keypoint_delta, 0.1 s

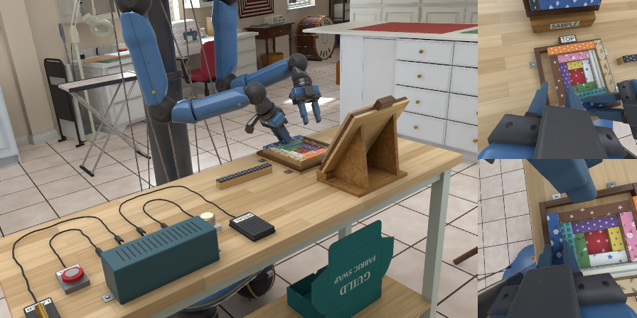R 125 535 1539, 43 85 31, 58 0 -82, 23. L 228 475 1548, 14 82 -56, -97 0 -24, 37. Camera 585, -3 36 93, 100 8 0

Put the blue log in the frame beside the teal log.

R499502500491501510508501488 L500500500
